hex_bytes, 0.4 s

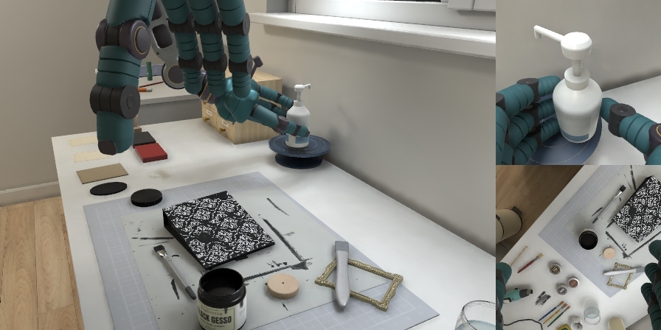R -80 112 469, 0 100 0, 32 0 95, 202, tips 0 -119 232, 37 116 235, 0 116 235, -37 116 235. L 134 343 1096, 90 43 10, 11 0 -99, 56, tips 0 42 231, 37 -37 233, 0 -42 234, -37 -42 234. Camera 465, 0 39 92, 100 0 0

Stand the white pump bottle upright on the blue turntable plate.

7FB8018008008007FF00080080080080080080080080080080080080079480D829801800800CBC800800800800800800800800800800800800
